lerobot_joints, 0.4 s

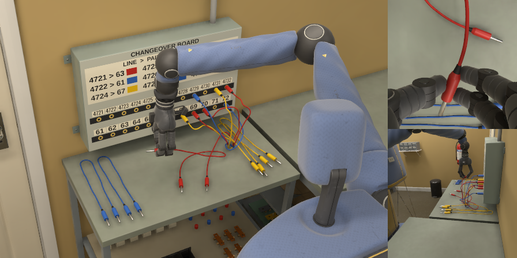R joints 112 19 -112 90 -71 22 -12, 831 -12 135, 1 7 -100, -99 11 0, 9, tips 0 -18 176, 15 16 177, -15 11 178. Torso joints 597. Base. Camera -484 616 1312, 69 -40 -60, -48 -88 3
{"j1.pos": 112.4, "j2.pos": 19.0, "j3.pos": -112.0, "j4.pos": 90.0, "j5.pos": -71.3, "j6.pos": 21.8, "j7.pos": -12.3, "grip.pos": 6, "thumb_x.pos": 0.0, "thumb_y.pos": -17.9, "thumb_z.pos": 175.8, "index_x.pos": 15.2, "index_y.pos": 16.4, "index_z.pos": 177.2, "middle_x.pos": -15.2, "middle_y.pos": 10.7, "middle_z.pos": 177.7, "t1.pos": 596.6, "forward.pos": 0.0, "left.pos": 0.0, "turn_left.pos": 0.0}

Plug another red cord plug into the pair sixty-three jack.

{"j1.pos": 113.1, "j2.pos": 14.9, "j3.pos": -112.7, "j4.pos": 86.5, "j5.pos": -70.8, "j6.pos": 21.2, "j7.pos": 20.0, "grip.pos": 0, "thumb_x.pos": 0.0, "thumb_y.pos": -0.3, "thumb_z.pos": 167.7, "index_x.pos": 15.2, "index_y.pos": 3.0, "index_z.pos": 172.0, "middle_x.pos": -15.2, "middle_y.pos": -4.0, "middle_z.pos": 171.6, "t1.pos": 597.4, "forward.pos": 0.0, "left.pos": 0.0, "turn_left.pos": 0.0}
